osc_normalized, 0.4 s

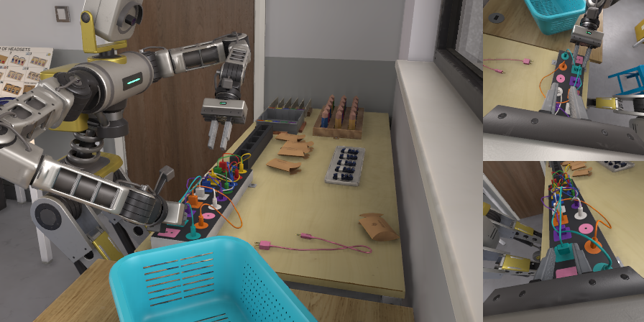R 307 -229 813, 2 86 -51, 100 -3 0, 33. L 371 -76 948, -2 -67 -74, -100 3 0, 22. Base. Camera 699 -1176 1320, -22 91 -34, 97 23 0

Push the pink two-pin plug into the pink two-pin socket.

[-0.004, -0.195, 0.416, -0.057, 0.005, -0.004, 0.40, 0.000, 0.000, 0.000, 0.000, 0.000, 0.000, 0.60, 0.000, 0.000, 0.000]
